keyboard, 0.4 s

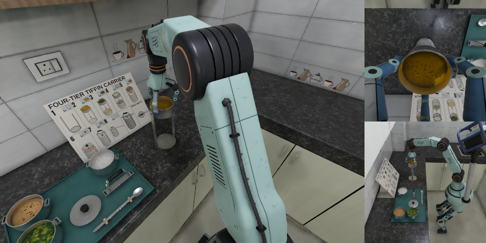R -90 409 573, 0 100 0, -95 0 -31, 98, tips 0 -59 147, 49 28 146, -48 27 147. Base. Camera 656, 0 67 75, 100 0 0

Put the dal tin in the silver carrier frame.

> f55 x15
